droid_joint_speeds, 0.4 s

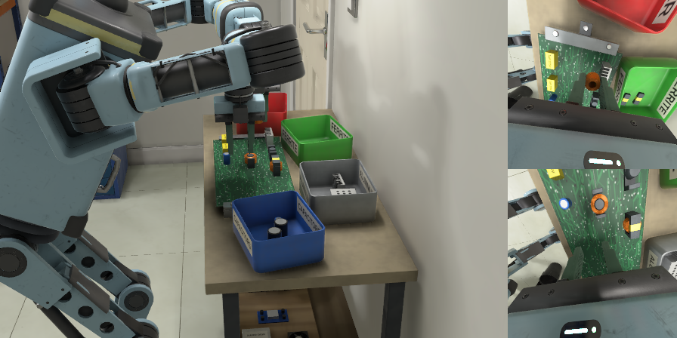R joints 134 22 -107 122 -82 74 14, 368 -57 73, -1 -1 -100, 99 -13 0, 34. L joints 123 34 -97 113 93 -84 -20, 449 118 76, 0 0 -100, 99 -15 0, 24. Torso joints 397. Base. Camera 129 -1362 660, 18 88 -44, 98 -21 -2

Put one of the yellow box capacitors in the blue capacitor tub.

[-0.12, -0.71, 0.12, -0.57, 0.08, 0.02, 0.15, 0.69, -0.04, 0.49, -0.03, -0.15, -0.03, -0.02, -0.64, 1.00, 0.008, 0.000, 0.000, 0.000]
